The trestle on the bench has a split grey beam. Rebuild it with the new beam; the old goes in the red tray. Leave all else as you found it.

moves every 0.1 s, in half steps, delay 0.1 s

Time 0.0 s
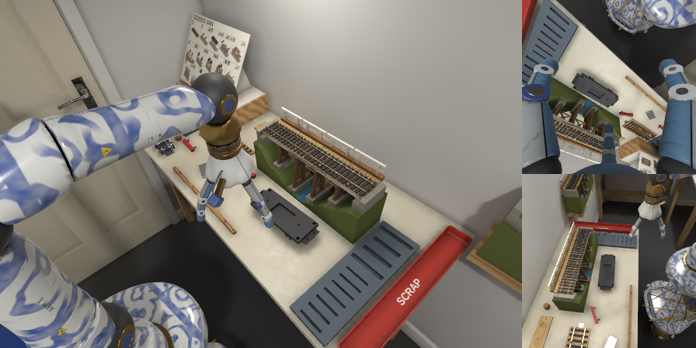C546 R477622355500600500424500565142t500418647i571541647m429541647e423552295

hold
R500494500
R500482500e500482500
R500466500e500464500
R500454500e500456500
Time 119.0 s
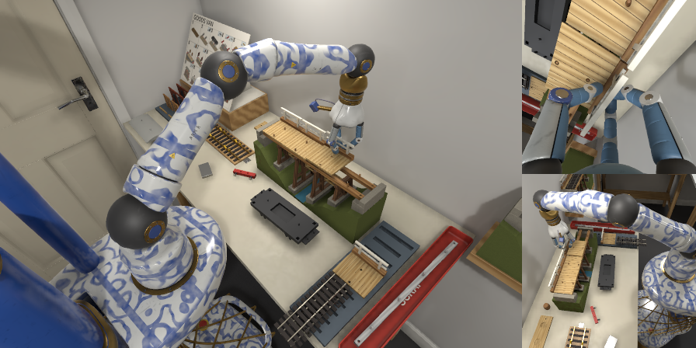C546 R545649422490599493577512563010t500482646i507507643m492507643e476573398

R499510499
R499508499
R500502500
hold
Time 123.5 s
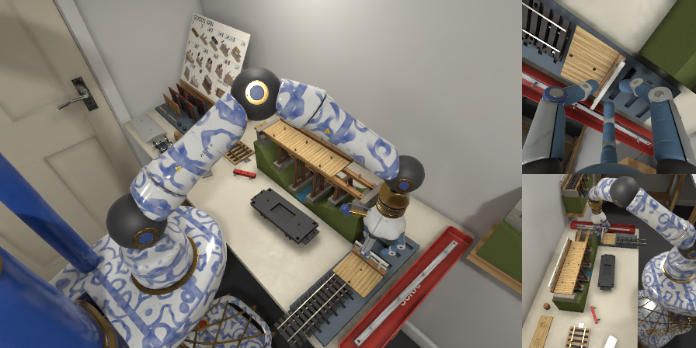C546 R556678354490599493575512565034t500475647i522513647m478513647e494576378

R497548500
R499528499
R499512499
hold
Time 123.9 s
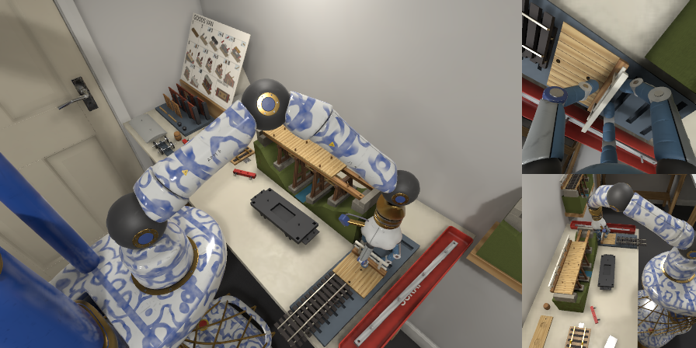C546 R555687353490599493575512565034t500475647i522513647m478513647e497580378

R500500500
Rt500503500i498498500m503498500
Rt500506500i496497500m505497500
R499500499i496497500
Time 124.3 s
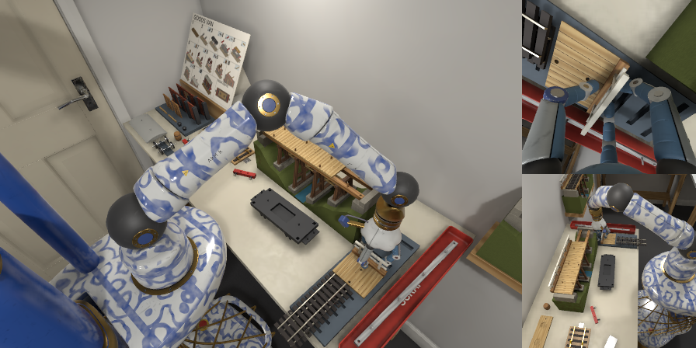C546 R555687353490599493575512565029t500477647i520511647m481511647e497580378

Rt500506500i495498500m505497500
Rt500505500i495498500m504497500
Rt500504498i495498498m505497498
Rt500507496i492495495m509495495
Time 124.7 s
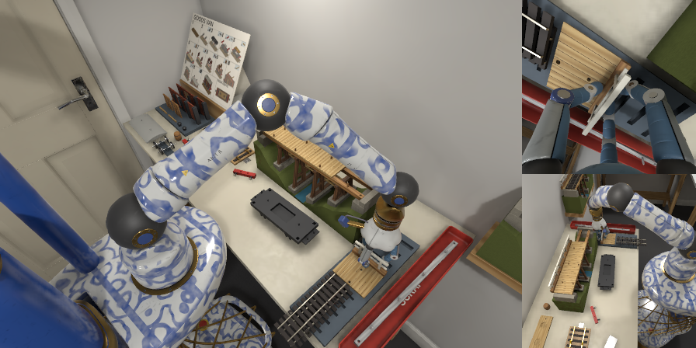C546 R555687353490599493575512565020t500482647i515510647m485509647e497580378

Rt500510495i491493494m511493493
Rm508493495
Rt500510495i496494497m504493497
Rt500510496i498494498m502493498
Ri498493498m501493498
hold
R500498500
R500488500i499493498m501492498
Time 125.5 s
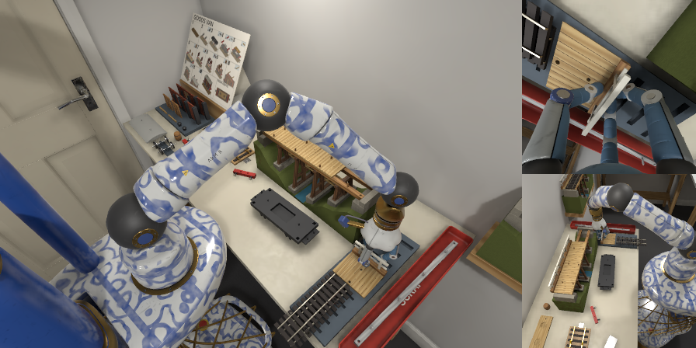C546 R555687353490599493575512565012t500482646i510508644m491508644e497580378

R500472500
R500446500e483476505
R499424501t500511495i500493499m500492499
R500408506
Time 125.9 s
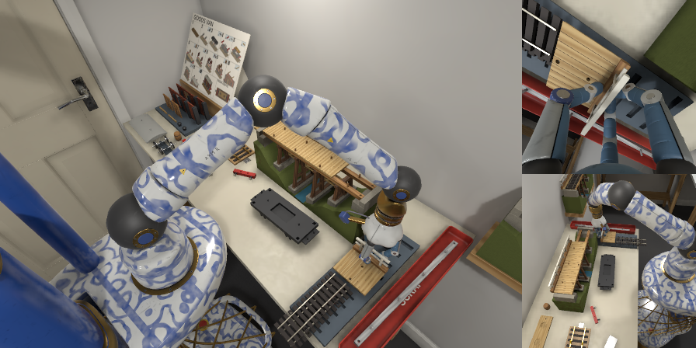C546 R555681353490599493575512565012t500482647i510507644m491507644e494577378

R501398507
R503396511i501492498m499492498
R501398516
R504400524e476474501
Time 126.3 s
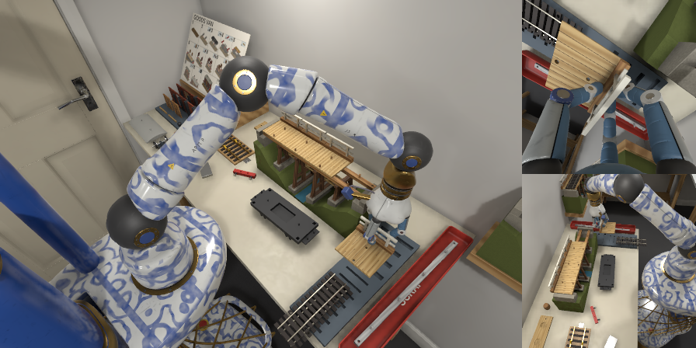C546 R556656356491599493575512565012t500482647i510507644m491507644e486564377

R505404534
R506416552t500510495i494495496m506495496
R510434568500502500500
R513464585
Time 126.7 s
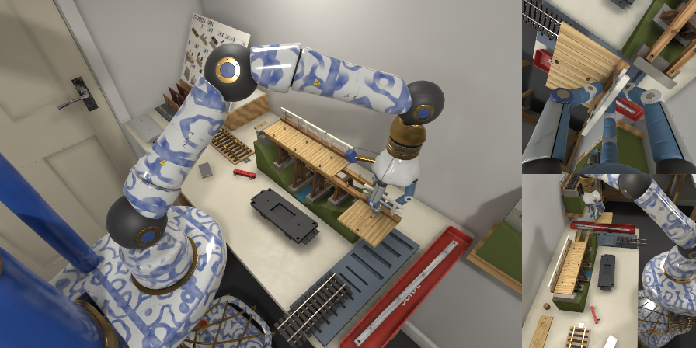C546 R557636365491599493575512565012t500482646i510507644m492507644e483561378

R514496595500502500500
R517518601
R516530599
R512538589
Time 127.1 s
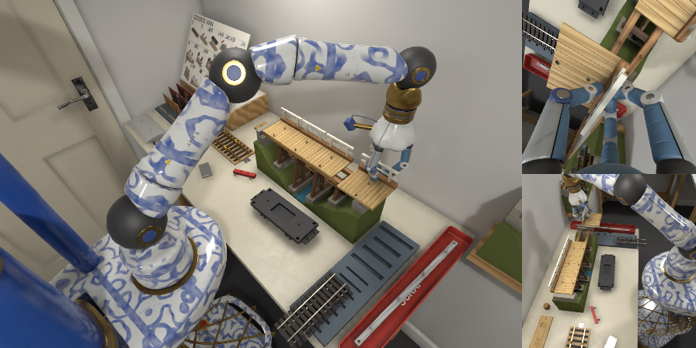C546 R560636386491599492576512563010t500482646i508508643m493508643e486569384

R510540577501502499500
R508534551
R504526524
R500514508
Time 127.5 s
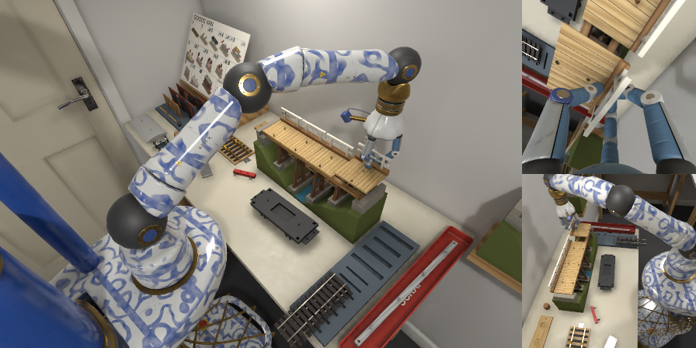C546 R562644400491599492577512563010t500482646i508508643m493508643e488576388

hold
hold
hold
hold
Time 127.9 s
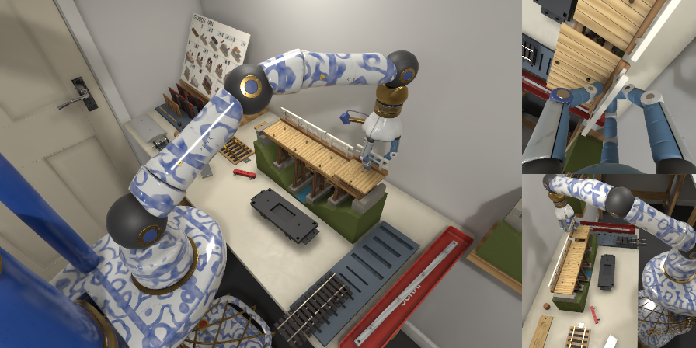C546 R562645400491599493577512563010t500482646i508508643m493508643e488576388

R500500500
R499502501
R497502506
R496502507499502501500e498508510
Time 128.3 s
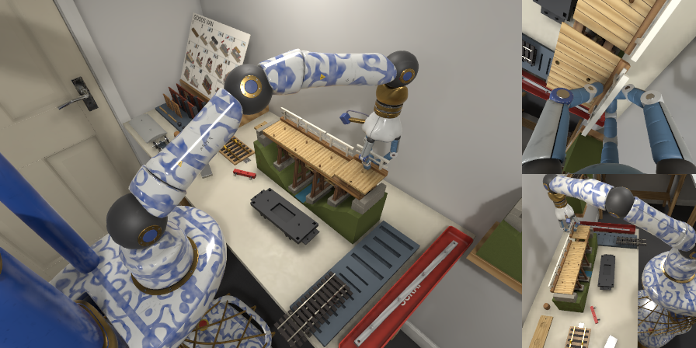C546 R562645401491599493577512563010t500482646i508508643m493508643e488576388

R496504504
R499508501
R500510500
R500510500
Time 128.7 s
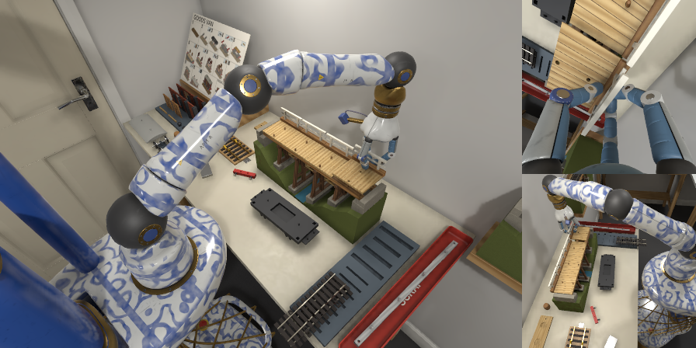C546 R561646402490599492577512562010t500482646i508508643m493508643e488578390

R499508501
R499508501
R500510500
R501510499
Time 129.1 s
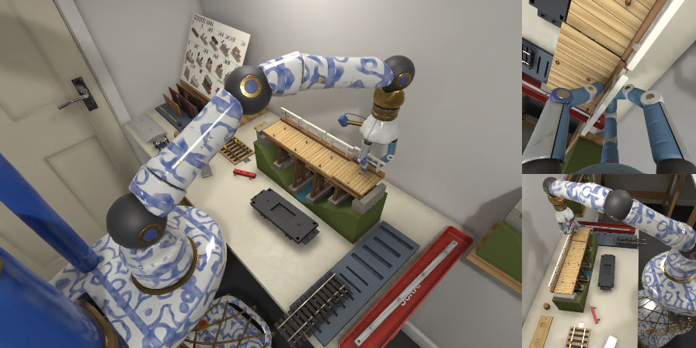C546 R561649402490599492577513562010t500482646i508508643m493508643e488578390

R500508500
R500504500
hold
hold
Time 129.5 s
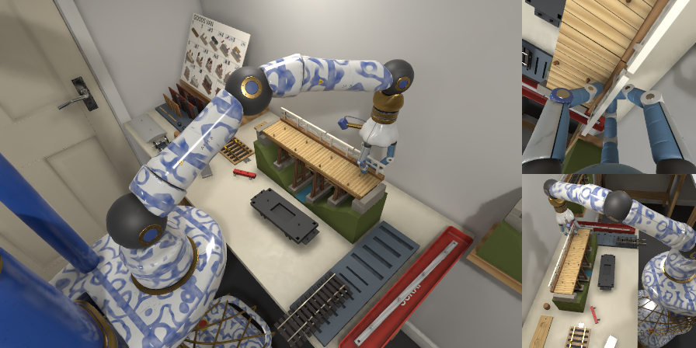C546 R561650402490599492577513562010t500482646i508508643m493508643e488579390

Rt500508496i498496498m502495497
Rt500502498i504499500m496499500
R500498500t500495500i511503503m488503503
R500494500t500493501i513505504m486505504
